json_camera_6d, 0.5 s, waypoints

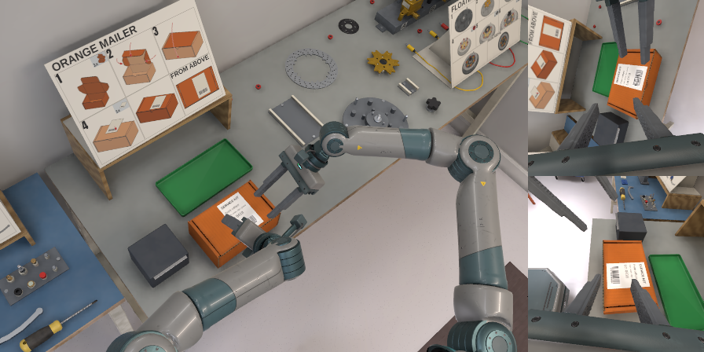R 5 73 1374, -65 63 42, -49 -77 41, 61. L -61 129 1253, -40 -13 91, 70 60 39, 70. Base. Camera 1360, 9 -51 -86
{"right": {"position": [0.005, 0.073, 1.374], "rotation": [-0.583, -0.057, -0.810, -0.490, -0.770, 0.407], "gripper": 0.061}, "left": {"position": [-0.061, 0.129, 1.253], "rotation": [0.597, -0.788, 0.147, 0.696, 0.601, 0.394], "gripper": 0.070}, "base": [0.000, 0.000, 0.000]}

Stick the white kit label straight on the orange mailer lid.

{"right": {"position": [0.064, 0.025, 1.370], "rotation": [-0.584, -0.059, -0.809, -0.491, -0.769, 0.410], "gripper": 0.070}, "left": {"position": [-0.060, 0.129, 1.253], "rotation": [0.597, -0.789, 0.146, 0.696, 0.600, 0.395], "gripper": 0.070}, "base": [0.000, 0.000, 0.000]}
